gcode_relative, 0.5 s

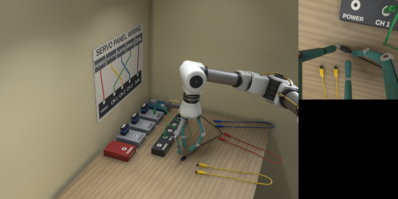R 533 -401 806, 2 3 -100, -51 -86 -4, 33, tips 0 -38 200, 13 8 200, -13 8 199. Base. Camera 435 725 1587, 19 -87 -46, -98 -22 1

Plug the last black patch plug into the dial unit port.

G91 G1 X-0.5 Y-0.2 Z-5.0 A0.0 B0.0 C-0.2 S33.1
